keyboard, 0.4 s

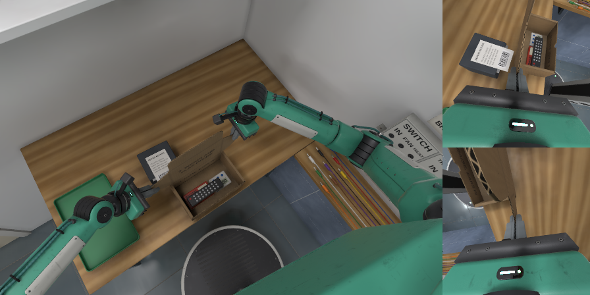R 114 815 356, -11 99 -10, -54 2 84, 2. L -141 839 172, 56 71 43, 63 -3 -78, 2. Camera 1839, 8 93 35, 100 -8 0

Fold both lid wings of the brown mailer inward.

R> d32 s3 i2 e20 j2 x2 L> d41 w2 i2 q19 j1 x1
